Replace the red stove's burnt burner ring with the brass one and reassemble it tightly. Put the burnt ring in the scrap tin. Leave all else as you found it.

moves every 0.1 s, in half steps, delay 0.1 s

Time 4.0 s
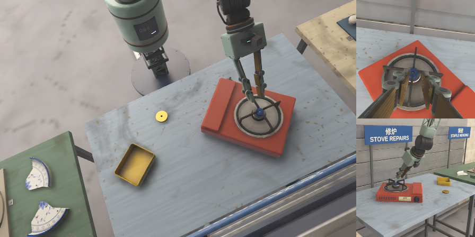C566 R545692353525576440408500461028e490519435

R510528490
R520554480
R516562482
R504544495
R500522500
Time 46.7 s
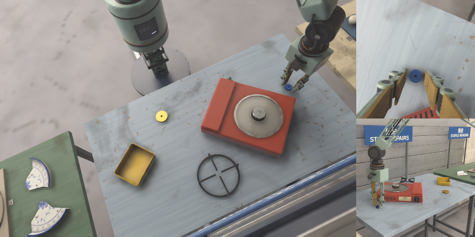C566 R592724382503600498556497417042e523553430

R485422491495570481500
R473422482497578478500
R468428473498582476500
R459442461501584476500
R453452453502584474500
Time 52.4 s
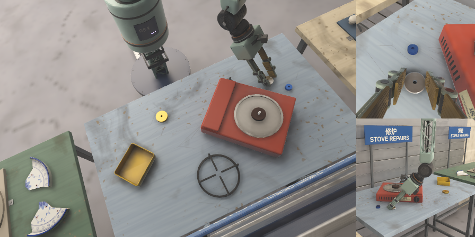C566 R571729392552577463441500419047e518546430

hold
R500500500
hold
hold
R498468499500502500500
R498434496500504500512
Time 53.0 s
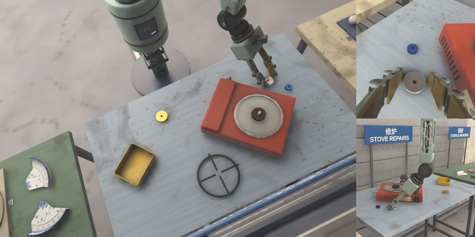C566 R571727392552577462441500419062e517545431

R493408487500508500500
R491406473499510502500
R482414451499510502500
R474426435500510500500
R468448417500512500500
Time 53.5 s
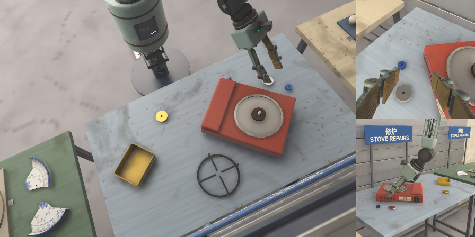C566 R567704382548577458435500424074e501525438

R464466409498512499500
R462482402498512499500
R460492401498512499500
R462498402498512499500
R462504405497510500500
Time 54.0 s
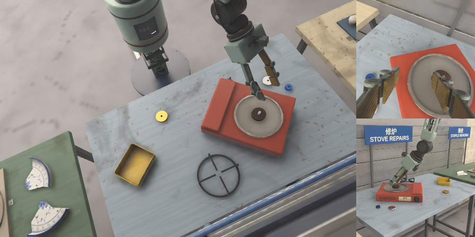C566 R556699357545577454427501431074e489524427

R466510416497510500500
R474516435496508499500
R485514463
hold
hold
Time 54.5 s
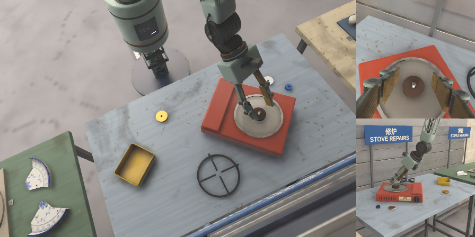C566 R550701342543576451424500435074e486528418

hold
R500502500500502500500
hold
R500512500
R499532502
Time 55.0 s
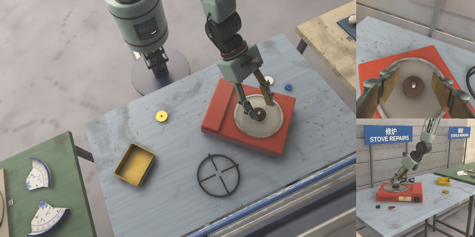C566 R550702343542576450424500435074e486529418

R502544501
R502540501
R500526500
hold
hold
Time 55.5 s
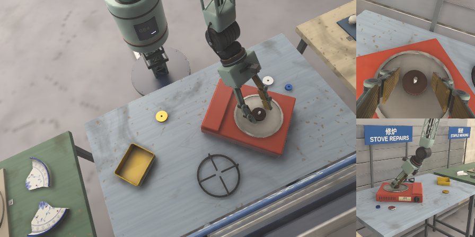C566 R551711343542576450424500435074e490535414

hold
R500500500500500500466
hold
hold
hold
hold
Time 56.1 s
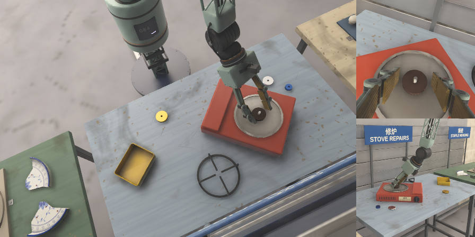C566 R551711343542576450424500435064e490535414

hold
hold
hold
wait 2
R500486500
R500470500
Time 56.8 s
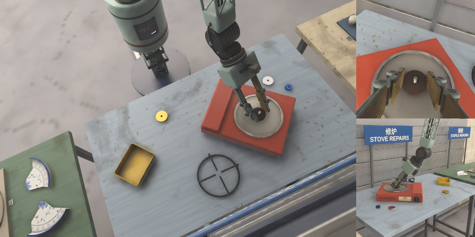C566 R551710343542576450424500435051e490534415

R499454502
R494450498
R458458486502500501500
R419474471
R399492460
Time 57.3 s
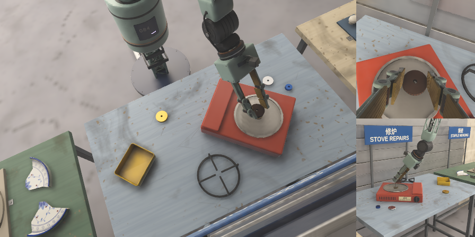C566 R542699340541576450423500436051e480525417

R396506461
R398510459
R396512461
R396512461
R396510461
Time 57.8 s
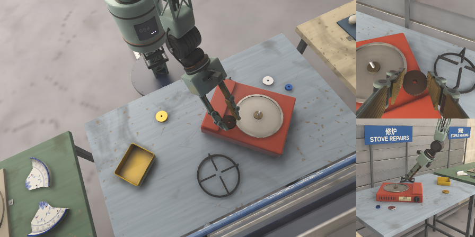C566 R514701329543576451424501435051e461526406

R396512461
R396512461
R399512460
R398510462
R396510461
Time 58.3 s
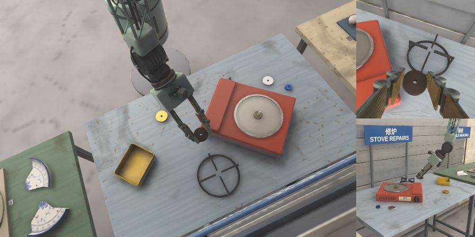C566 R486705319543576451424501435051e441528396

R396510461
R399510460
R398512459
R396512461
R396510461
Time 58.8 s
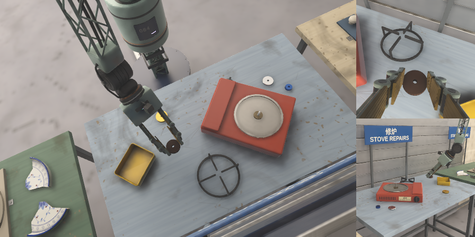C566 R459708308543576451424501435051e420532388

R398510462
R399512460
R399516460
R401516462499504502500
R413522469
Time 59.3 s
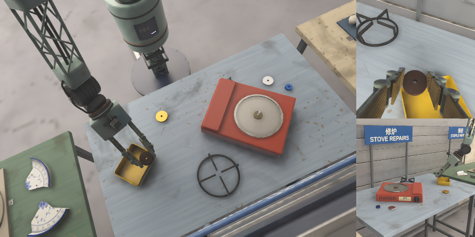C566 R431712298543576451424501435051e400538383

R433526476
R462518484
hold
hold
hold
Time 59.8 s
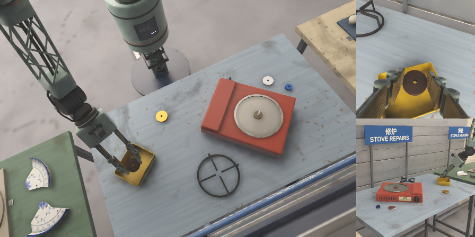C566 R422715294542576450423500436051e393542381

hold
hold
R504532501
R508562503
R507566500
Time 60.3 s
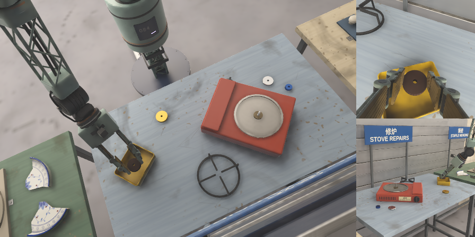C566 R423722294541577451423500436051e394547377

R503546502
R499524502
hold
R499502502
hold
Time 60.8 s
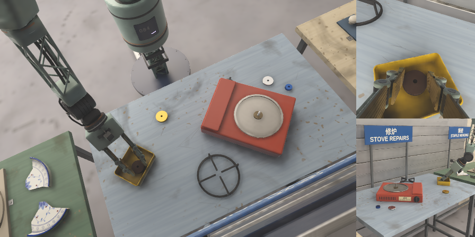C566 R423728295541576450423500436051e393552374

R500502500500500500515
hold
hold
hold
hold
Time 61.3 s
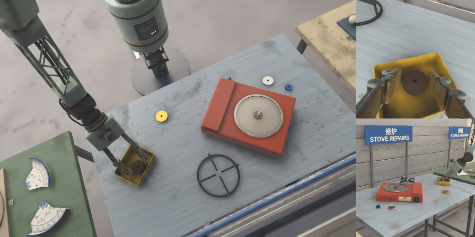C566 R423728295541576450423500436066e393552373

hold
R500458500
R504420505500502500510
R514424541502512497500
R530462573506522492500
R539486593509528492500
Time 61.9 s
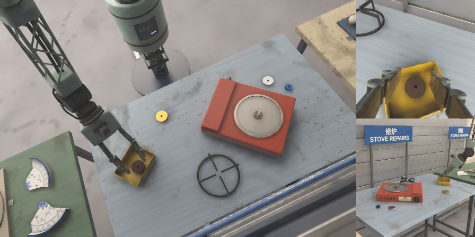C566 R425716300540576448419502441076e397539383

R540494599509528495500
R542500600510526497500
R542502600508522499500
R543506601510520503500
R542510600511520506500
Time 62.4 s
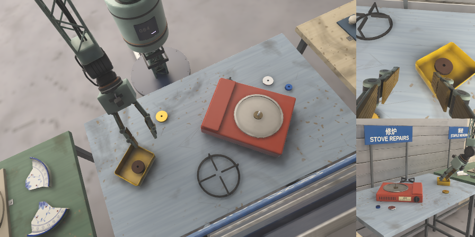C566 R436714327529578445407508463076e413531389

R543512598510518510500
R539520593510514513500
R536534575509510512500
R524542554507506510500
R514532528505504506500
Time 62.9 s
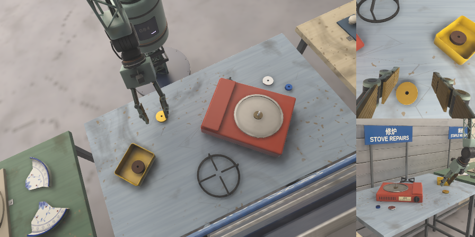C566 R445720350514583447403502477076e436532390

hold
hold
R498500499502498501500
hold
hold
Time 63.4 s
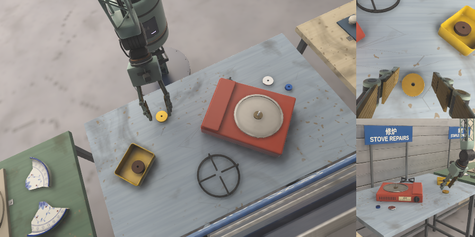C566 R446722352512584448403500478076e438533390

R503516502
R505530504
R503534502
R499522502
R499512502
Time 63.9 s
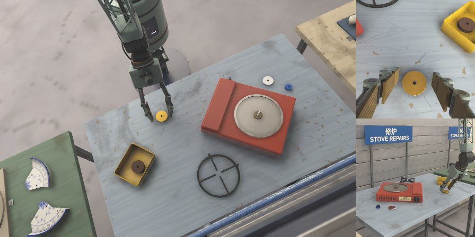C566 R447728352512584448403500478076e439539385

hold
hold
R500500500500500500464
hold
hold
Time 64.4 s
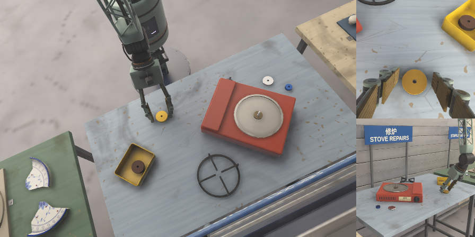C566 R447729353512584448403500478067e440540384

hold
hold
hold
hold
hold
R506470499500498500490
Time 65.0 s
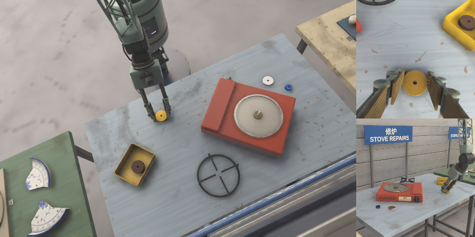C566 R447729353512584448403500478051e440540384

R517442498500496500500
R545426497502492501500
R573432490502488501500
R593444491500486500500
R600456491500486497500
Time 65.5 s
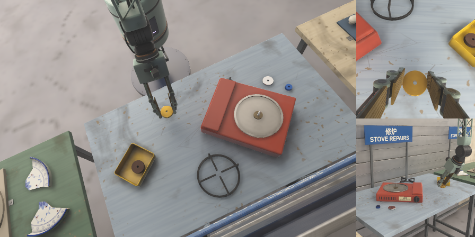C566 R461712351515585449405499470051e446523402

R607470489500484497500
R607474489500484497500
R607476489500484497500
R607478489500486497500
R608480487500486497500
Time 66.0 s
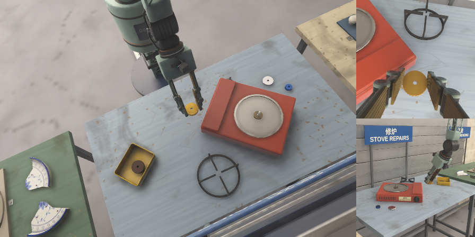C566 R490705348521585452409499458051e459518414

R608478487498484496500
R605476488498484496500
R605478488498486496500
R608478487500486497500
R608478487500484497500
